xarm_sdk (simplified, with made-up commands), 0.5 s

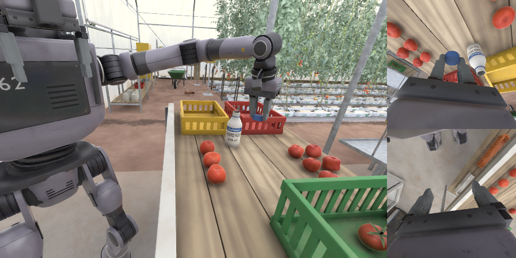R 279 18 310, 0 0 -100, 0 100 0, 94. L 532 480 177, 2 23 -97, -100 3 -1, 32. Camera 700 -90 356, -56 72 -40, 78 63 4
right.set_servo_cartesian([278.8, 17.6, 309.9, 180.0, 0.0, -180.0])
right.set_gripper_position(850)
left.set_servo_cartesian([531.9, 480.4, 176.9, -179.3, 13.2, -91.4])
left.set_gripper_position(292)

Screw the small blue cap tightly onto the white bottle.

right.set_servo_cartesian([278.8, 17.9, 310.0, 180.0, 0.0, -180.0])
left.set_servo_cartesian([437.8, 538.9, 185.5, -179.7, 7.3, -48.4])
left.set_gripper_position(0)
